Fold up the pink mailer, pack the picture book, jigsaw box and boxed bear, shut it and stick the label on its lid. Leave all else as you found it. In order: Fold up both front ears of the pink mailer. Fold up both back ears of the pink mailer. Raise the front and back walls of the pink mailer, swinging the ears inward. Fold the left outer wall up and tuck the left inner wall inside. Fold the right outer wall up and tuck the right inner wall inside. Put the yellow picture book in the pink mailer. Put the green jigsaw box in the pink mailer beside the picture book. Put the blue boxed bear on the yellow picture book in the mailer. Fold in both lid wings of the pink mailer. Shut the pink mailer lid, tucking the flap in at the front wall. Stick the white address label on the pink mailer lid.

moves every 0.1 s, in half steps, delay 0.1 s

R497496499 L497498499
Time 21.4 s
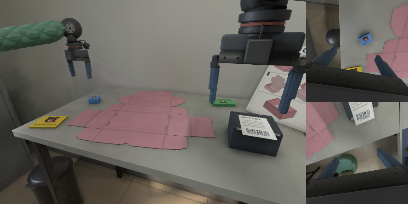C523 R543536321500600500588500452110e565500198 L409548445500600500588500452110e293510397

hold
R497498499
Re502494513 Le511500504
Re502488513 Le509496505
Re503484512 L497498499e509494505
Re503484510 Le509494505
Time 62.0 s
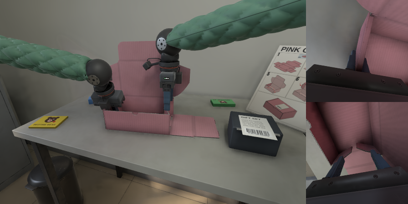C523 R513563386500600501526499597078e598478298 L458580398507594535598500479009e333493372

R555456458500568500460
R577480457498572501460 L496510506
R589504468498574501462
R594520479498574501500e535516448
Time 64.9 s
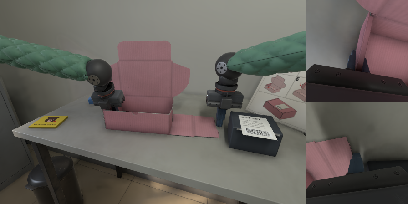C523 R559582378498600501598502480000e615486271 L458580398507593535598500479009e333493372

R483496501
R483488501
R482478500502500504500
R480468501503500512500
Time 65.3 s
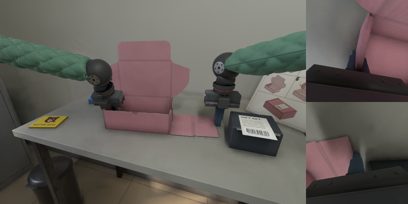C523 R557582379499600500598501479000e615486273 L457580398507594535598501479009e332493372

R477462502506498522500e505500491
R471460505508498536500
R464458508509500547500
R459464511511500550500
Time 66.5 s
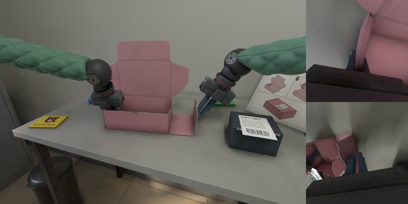C523 R540572384452587511585550483010e617494266 L457580399506594535598501480009e333493372

R470462501516512497540
R464462499522514494540
R460470499524514495540
R453484498525514497540
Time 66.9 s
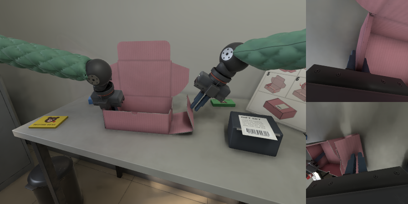C523 R535566385455586523585550482008e619491263 L457580399507593535598501479009e332493372

R448492498524514500540e496504506
R448500498520512499540e493504514
R452504501517510499537
R457506503512506497500
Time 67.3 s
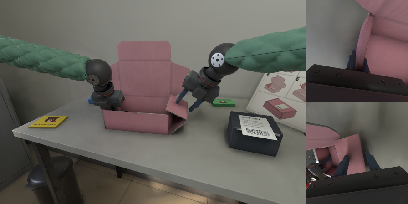C523 R525564385459581542584551482048e619490262 L457580398507593535598501478009e332493372

R464504504
R477502502502502499500
hold
R495502498501500502500
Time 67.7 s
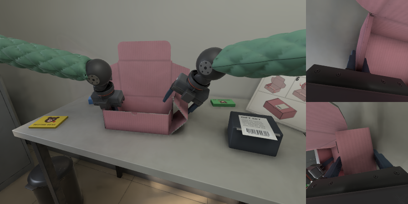C523 R518565386462579548584551482085e618492265 L457580398507594535598501478009e333493372

hold
hold
hold
R488498503501502502479
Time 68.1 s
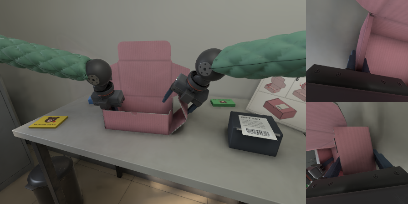C523 R518566386462579548584552482085e618493265 L457580398507594535598501478009e333493372

R478496506502502504466
R474496506
R474498506500500500469
R469498506500500500500e484502532
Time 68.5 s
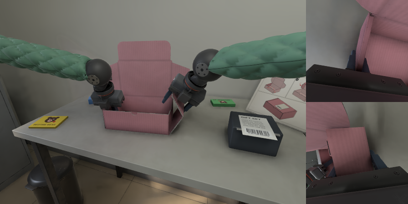C523 R516566387461578549583552482067e617493266 L457580399507594535598501479009e332493372

R467500505500500500490
R470506503498500496490
R474514501497500490490 L502510504510500497500
R478522500497498484500
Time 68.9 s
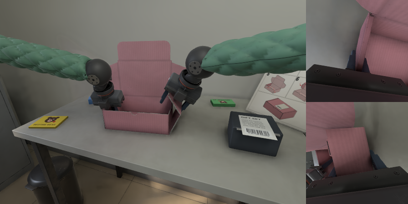C523 R514565387468582548587545480067e615491271 L457580399507594535598501479009e332493371

R482532500495498480500
R484544499493498472500e466498558
R487554500492498469500
R486564498492498470500
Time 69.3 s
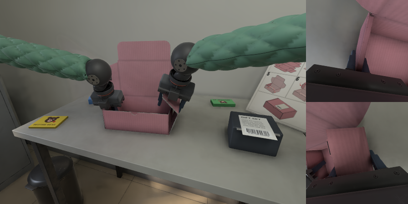C523 R513567387486589544594525479067e610487281 L457580399507594535598501479009e333493372

R487570500493500477500
R487572500497498484490
R489556501500498491490
R496536500502500499490
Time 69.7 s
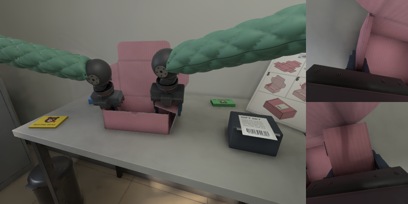C523 R512574387508592537598500478075e602485292 L457580399507594535598501479009e333493372

R499522498504502503490
R505518497504502505490
R507516497503500505490
R507514497
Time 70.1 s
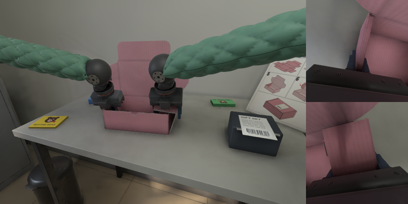C523 R512576387510592537598497479076e601486293 L457580399507594535598500479009e333493372

R505512497
R504512498
R503510501
hold
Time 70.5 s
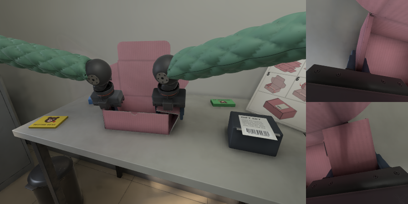C523 R514577387509592537598499479076e603487291 L457580399507594535598501479009e333493372

hold
hold
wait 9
R487504502503502501535e489504514
R479500501
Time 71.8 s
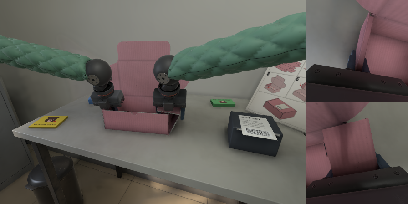C523 R515577387509592537598499479076e603487291 L457580399507594535598501479009e333493372

R475496503502500504500
R479488501503500505500
R482484500503500510500
R487478500503500516500
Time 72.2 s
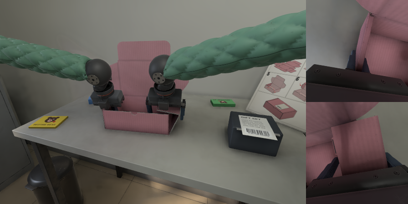C523 R510576388506592539598502478110e602487293 L457580399507594535598500479009e332493372

R490474503506500522500
R494472501508500525500
R494468501508500531500e523510465
R491466500508500536500e527514458
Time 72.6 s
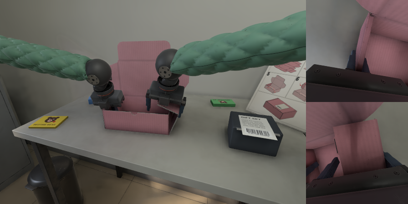C523 R508571388491590542596520479110e605489288 L457580399507594535598500479009e332493372

R489464501507500537500
R493466499507500537500
R496464500509500538500
R497468499509500538500
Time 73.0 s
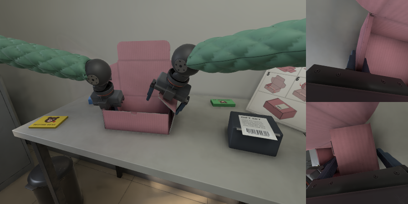C523 R506564389467582547587546480110e612491278 L457580399508594535598500479009e332493371

R499472498508500536500e518518463
R502476499509500538500
R504478498509500533500 L499510503
R505484497507500528500
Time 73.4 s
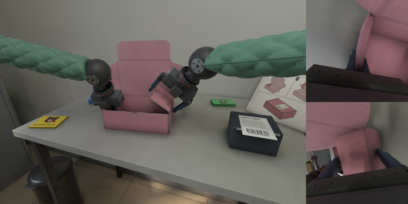C523 R507559388447567552571568484110e616495268 L457580399507593535598500479009e332493371

R502488499503500516500
hold
R496496500501500502500
hold
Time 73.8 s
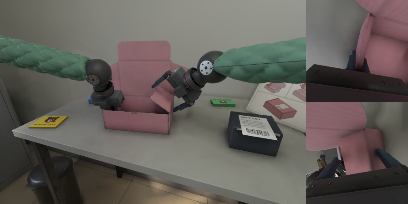C523 R508557388441561553564575485110e618498263 L457580399507593535598501479009e332493371

hold
R501494497502498508477
R507490497504498513460
R509498496503500510463
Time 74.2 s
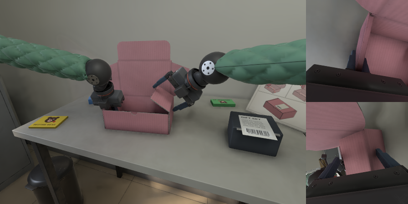C523 R509557388439558553562578486094e618499262 L457580399507594535598500479009e332493371

R502510495500500500471
R496518497497500490500
R493522499496500482492e489488532
R493528499494500474500e486482540
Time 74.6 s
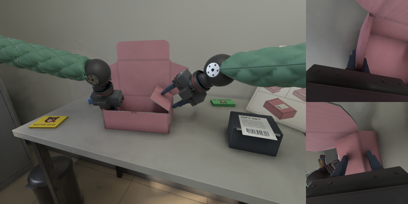C523 R512559388441561553565575486049e619499260 L457580399507594535598500479009e332493371

R488526499493498468495e481482549
R488528499492498464500e479486552
R488526499491500467497e474486557
R489524501492500470500
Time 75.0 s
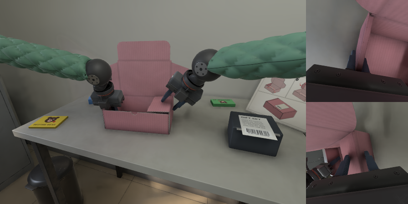C523 R512564388458576550581557483041e617494267 L457580399507594535598501480009e332493371

R489522501494500474497
R491526500494500474500
R491532500492500470500
R491538500490500465500
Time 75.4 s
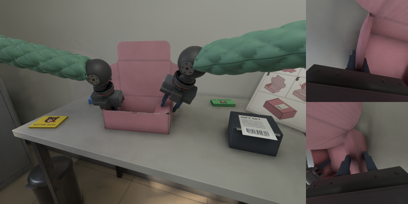C523 R512567388475585546591537480038e613490275 L457580399507594535598501479009e333493372

R493538499491500462500e455488573
R496538500492498464500
R497536499492498469500
R497530499495500476500
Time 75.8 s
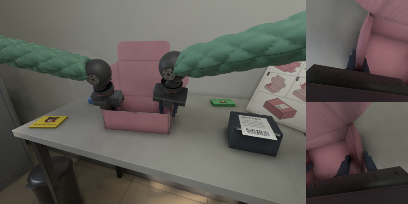C523 R511575388498591541597511479039e606487287 L457580399507594535598501479009e333493372

R499522498496500482490
R501516497497500490490
R505508497499500498490
R503506496501500502490
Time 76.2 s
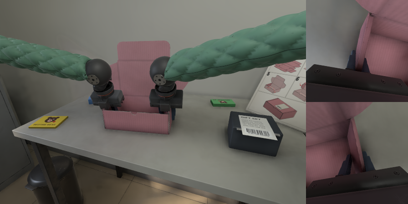C523 R512578388509592538598500479031e601487293 L457580399507594535598501479009e333493372

R507504497500502500490
R507502497500500500490
R505502497500500500490
R506500499500500500490
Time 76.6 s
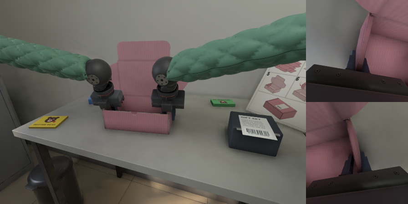C523 R514578387508592538598500479017e602487292 L457580399507594535598501479009e332493372

R504500500500500500492
R503500501500500500493
R500500500502502499495
R500500500502502499495
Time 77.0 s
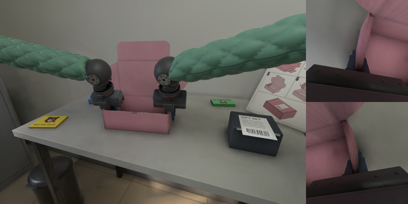C523 R514578387508592538598500479009e603487291 L457580399507594535598501480009e332493372

hold
hold
hold
hold
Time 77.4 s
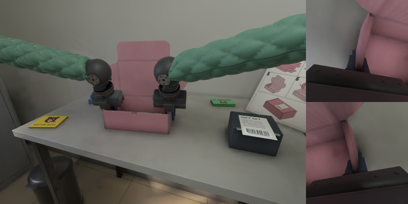C523 R515578387508592538598500479009e603487291 L457580399507594535598501480009e332493372

hold
R498508501
R498516501
R498524501e490516511
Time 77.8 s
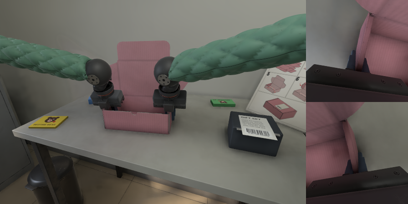C523 R515578387508592538598500479009e603487291 L457580399507594535598501480009e333493372

R500532500500502500506e490518511
R500538500e490520511
R500546500
R500546500
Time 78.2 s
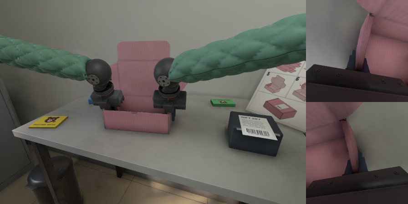C523 R515579387508592538598500479009e603487292 L457580399507594535598501480009e333493372

R500548500502502499510
R501544502504502500503
hold
R502538504
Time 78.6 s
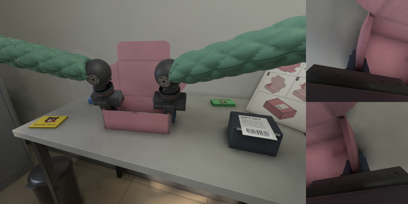C523 R514580387507593535598501479013e602488292 L457580399507594535598501480009e333493372

hold
hold
R503512505509502496517 L504500505510502497521
R503490505 L505490506
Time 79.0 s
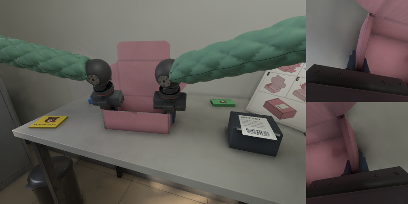C523 R514581387506594535598501479013e602488292 L457580399507594535598501480009e333493372

R503488505 L505488506
R501486497 L501486497
R498458481505500497500e504480498 L495458480e500480500
R493426468e508462489 L491422467e488464499
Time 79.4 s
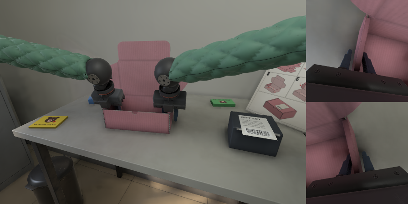C523 R514578387508593537598501479030e603487291 L458579399508593537598500479030e332493372

R495400458e515454480 L482396458502502499500e480452494
R509396454500504500500 L469396455499508503500
R552426460495524504500 L441428469493532508500
R594466470492546511500e536492441 L409470486487558515540
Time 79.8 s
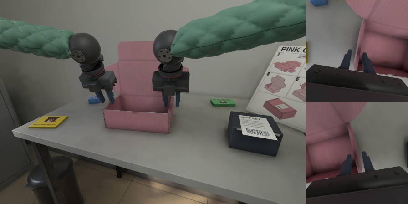C523 R516558379509592538597501476030e607478285 L453558391509592537596502474030e326483370

R618492481489556514500 L389502500486570518540
R623498492489558514540 L383512505486572518540
R619504516489558514540e514518473 L380518504484574519540e412490442
R607506548489560514540e499508503 L380516504485574520540e426490447
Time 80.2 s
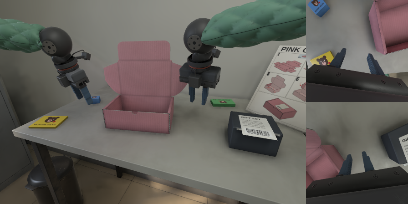C523 R540557376512596526580507440030e616477271 L430559391512597522572507431073e304478358

R592508576491558513540 L381514506487574519529
R575510593491554513533e469516561 L382518508486572518500
R567510599490552511500e460516574 L384518507484572519500
R565508600492552511500e453518578 L392520505486570518500e467496469
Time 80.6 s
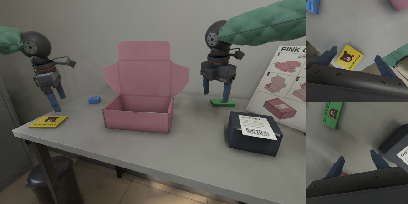C523 R559559393510599514547508412086e614479274 L405562393507600507525505403109e288476345

R567508599493552512500e449522580 L426538502493548512500
R570508600493552512500e439526587 L460552499497526508500
R570510600493552512500e432532595 L488540497498510505500e513514518
R563514594494548510500e424532592 L500510500
